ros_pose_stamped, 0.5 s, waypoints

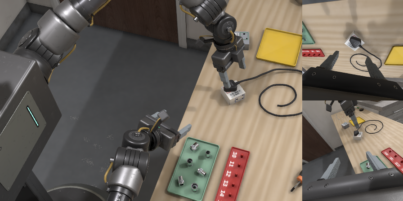R 447 281 148, 23 82 -53, 96 -27 0, 80. L 565 519 121, 29 -10 -95, 29 96 -1, 82. Camera 741 -382 1345, -27 49 -83, 93 35 -9
right_pose: {position: {x: 0.4469, y: 0.2809, z: 0.1482}, orientation: {x: -0.697, y: -0.528, z: -0.386, w: 0.293}}
right_gripper: {position: 0.0804}
left_pose: {position: {x: 0.5647, y: 0.5189, z: 0.1208}, orientation: {x: 0.142, y: 0.978, z: -0.029, w: 0.151}}
left_gripper: {position: 0.0816}

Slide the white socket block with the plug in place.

right_pose: {position: {x: 0.4474, y: 0.2821, z: 0.1472}, orientation: {x: -0.698, y: -0.528, z: -0.385, w: 0.293}}
left_pose: {position: {x: 0.5801, y: 0.5057, z: 0.0384}, orientation: {x: 0.372, y: 0.912, z: -0.064, w: 0.161}}
